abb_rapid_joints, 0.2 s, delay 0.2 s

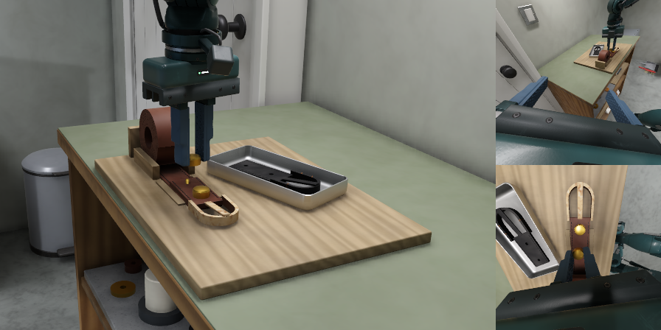R joints -37 119 32 116 -73 73 -51, 394 -326 68, 1 -1 -100, -100 -2 -1, 20. L joints 19 40 17 144 -88 80 -27, 352 161 217, 49 -80 -33, -85 -36 -38, 110. Torso joints 344. Base. Camera -15 -941 329, 59 73 -35, 78 -62 4
T_ROB_R: MoveAbsJ [-36.9,118.7,32.3,115.9,-73.0,73.3,-51.0], vmax, fine, tool0;
T_ROB_R: g_MoveTo 19.8;
T_ROB_L: MoveAbsJ [19.0,40.5,17.0,143.8,-87.9,80.2,-26.8], vmax, fine, tool0;
T_ROB_L: g_MoveTo 110.0;
Set_torso [344.2];
Set_base [0.0,0.0,0.0];

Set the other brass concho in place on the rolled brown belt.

T_ROB_R: MoveAbsJ [-39.3,119.9,31.8,117.1,-74.5,70.1,-48.9], vmax, fine, tool0;
T_ROB_R: g_MoveTo 9.6;
